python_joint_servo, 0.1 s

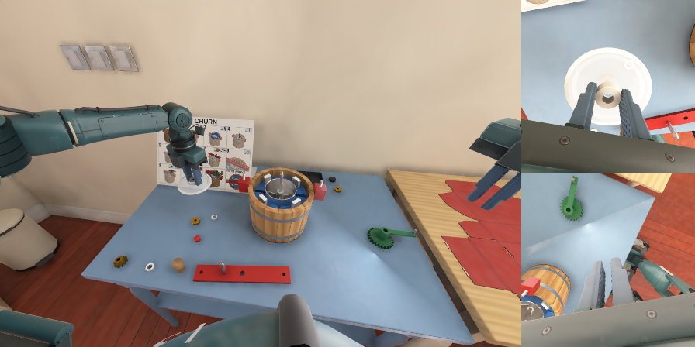R joints 109 70 -86 111 -75 108 -80, 388 -331 330, 0 0 -100, -84 -55 0, 10. L joints 100 46 -109 81 99 -80 12, 533 295 170, -1 1 -100, -37 -93 0, 29. Torso joints 363. Base. Head 9 39. Camera 114 13 562, 77 12 -63, 15 -99 0
right.servo_j([1.902, 1.219, -1.496, 1.933, -1.317, 1.883, -1.391])
right.gripper.move(0.010)
left.servo_j([1.743, 0.805, -1.905, 1.421, 1.720, -1.391, 0.208])
left.gripper.move(0.029)
torso.move(0.363)
base.move(0.000, 0.000, 0.000)
head.move(0.150, 0.680)

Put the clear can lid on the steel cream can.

right.servo_j([1.903, 1.219, -1.496, 1.932, -1.317, 1.883, -1.392])
left.servo_j([1.805, 0.714, -1.859, 1.435, 1.761, -1.473, 0.102])
left.gripper.move(0.018)
